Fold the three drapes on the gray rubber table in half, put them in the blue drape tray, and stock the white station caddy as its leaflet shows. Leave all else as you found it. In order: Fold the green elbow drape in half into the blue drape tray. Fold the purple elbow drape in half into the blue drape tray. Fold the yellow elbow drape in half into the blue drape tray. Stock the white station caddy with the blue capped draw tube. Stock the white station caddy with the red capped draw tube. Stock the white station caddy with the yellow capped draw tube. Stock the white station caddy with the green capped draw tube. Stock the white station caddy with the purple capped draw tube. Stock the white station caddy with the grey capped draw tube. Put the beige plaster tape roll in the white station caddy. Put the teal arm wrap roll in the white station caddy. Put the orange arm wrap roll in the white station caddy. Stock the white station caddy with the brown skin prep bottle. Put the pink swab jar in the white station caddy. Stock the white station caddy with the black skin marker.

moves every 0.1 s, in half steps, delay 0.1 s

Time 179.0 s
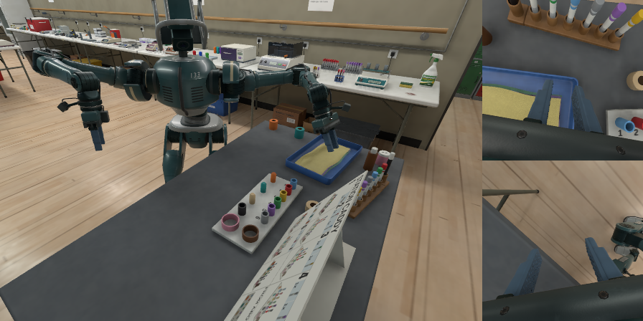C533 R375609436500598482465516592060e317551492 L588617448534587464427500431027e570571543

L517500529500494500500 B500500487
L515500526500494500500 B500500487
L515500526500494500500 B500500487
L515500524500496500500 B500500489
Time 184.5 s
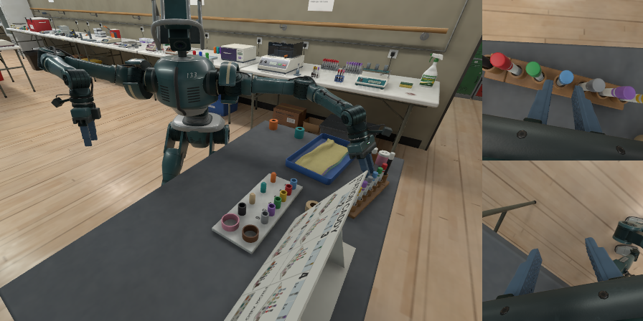C533 R364609443498598482475517595060e312551505 L614628421535587464428500431027e568577512

L506516494
L506516492
L506516492
L508516494
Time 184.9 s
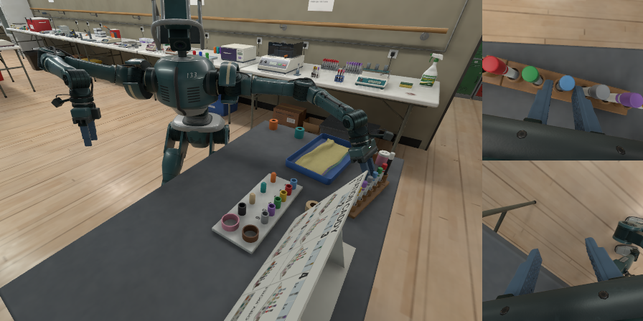C533 R364609443498598482475517595060e312551505 L616631420535587464428500431027e568579509

L508516494
L506514494
L504510494
L502506496
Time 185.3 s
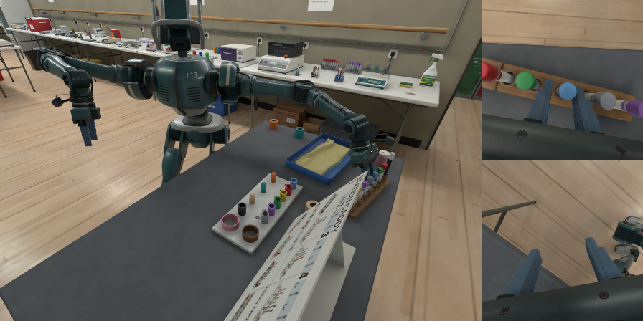C533 R364609443498598482475517595060e312551505 L617635418535587464428500431027e567580507

L500504498
hold
L500502500
hold
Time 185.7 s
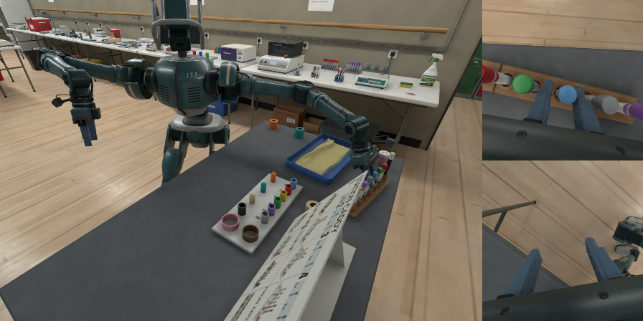C533 R364609443498598482475517595060e312551505 L617636418535587464428500431027e567580506

hold
L500500500500500500497
hold
L500500500500500500497
